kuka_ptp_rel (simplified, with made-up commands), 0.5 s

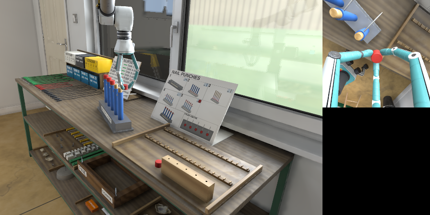R joints 50 114 -76 111 96 -63 151, 245 -684 236, 0 0 -100, -89 -46 0, 20, tips 0 -15 197, 14 8 199, -16 9 199. Torso joints 490. Base. Camera -775 -554 509, 90 -27 -34, -27 -96 4

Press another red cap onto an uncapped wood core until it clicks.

PTP_REL {A1 -0.48, A2 -13.02, A3 9.00, A4 -7.02, A5 -4.02, A6 -9.13, A7 6.09}
GRIP(20.2)
SET_thumb({thumb_x 0.0, thumb_y -0.5, thumb_z 1.0})
SET_index({index_x -1.1, index_y 1.2, index_z 0.0})
SET_middle({middle_x 0.9, middle_y 0.9, middle_z 0.0})
